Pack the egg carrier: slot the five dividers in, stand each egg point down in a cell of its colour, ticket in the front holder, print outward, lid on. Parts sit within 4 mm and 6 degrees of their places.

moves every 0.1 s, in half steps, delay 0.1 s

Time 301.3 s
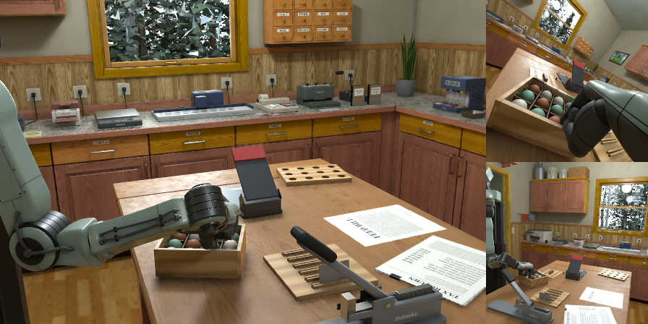C516 R486620506496594534520467592000t527553597i523558649m508552590r487548580e404597466

R430490526
R421498530
R427502528
R441506523
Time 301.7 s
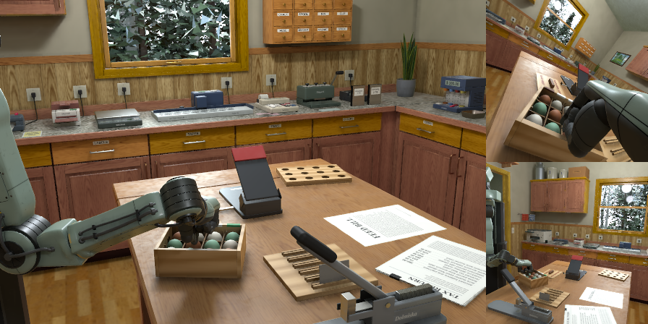C516 R472618511496594534521468592000t527553597i523558649m508552590r487548580e391600468

R465518512
R488526503
R496518498
R497506495
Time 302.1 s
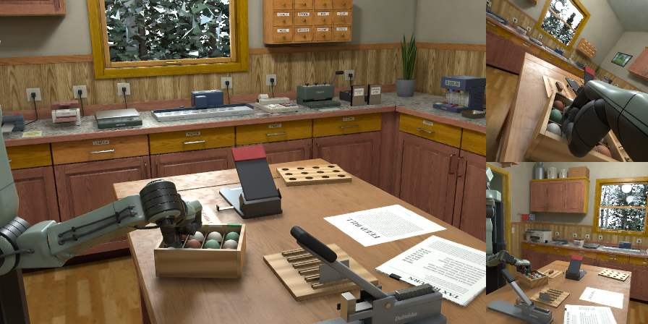C516 R464622514496594534521468592000t527553597i523558649m508552590r487548580e382600469

R495500493
R495500493
Ri500499500
hold
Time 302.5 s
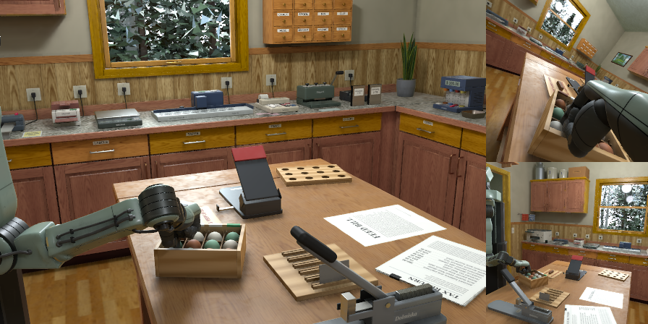C516 R463622513496594534520467592000t527553597i523558649m508552590r487548580e381601469

R502496503
R503492505
R502492503
hold
